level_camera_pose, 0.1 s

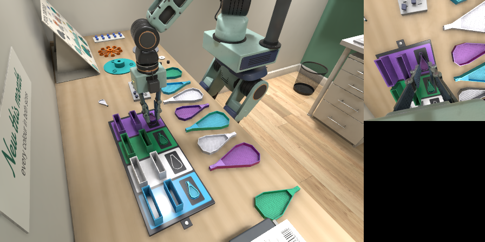R -90 496 558, 0 100 0, 89 0 45, 24. Base. Camera 543, 2 68 73, 100 -3 0
R477624389500600500589500545024 B500500500

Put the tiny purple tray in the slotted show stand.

R477625389500600500589500546020
